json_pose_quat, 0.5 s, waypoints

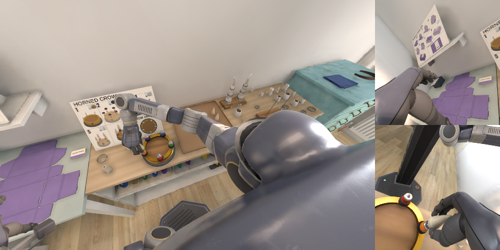R 474 -37 133, 0 0 -100, -86 50 0, 20, tips 14 28 124, 24 63 125, 6 63 125, -10 43 55, -22 42 51. L 400 329 264, 54 17 -83, -79 -24 -56, 96, tips 15 12 123, 21 -106 124, 4 -106 125, -13 -107 122, -28 -104 102. Base. Head -37 52. Camera 94 -45 696, 50 -37 -78, -60 -80 0
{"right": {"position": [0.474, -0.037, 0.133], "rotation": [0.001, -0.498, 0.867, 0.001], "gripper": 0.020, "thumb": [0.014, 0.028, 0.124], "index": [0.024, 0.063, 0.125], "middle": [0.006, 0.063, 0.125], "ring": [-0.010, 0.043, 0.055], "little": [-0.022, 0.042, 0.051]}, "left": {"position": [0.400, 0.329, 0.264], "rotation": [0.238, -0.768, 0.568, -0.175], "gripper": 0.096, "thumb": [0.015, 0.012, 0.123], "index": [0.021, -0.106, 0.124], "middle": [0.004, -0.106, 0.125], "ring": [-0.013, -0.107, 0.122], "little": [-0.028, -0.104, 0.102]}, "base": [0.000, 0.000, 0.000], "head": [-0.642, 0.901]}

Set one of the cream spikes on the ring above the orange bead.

{"right": {"position": [0.474, -0.040, 0.121], "rotation": [-0.022, -0.498, 0.866, -0.028], "gripper": 0.006, "thumb": [0.017, 0.045, 0.119], "index": [0.023, 0.054, 0.122], "middle": [0.006, 0.056, 0.122], "little": [-0.022, 0.042, 0.050]}}
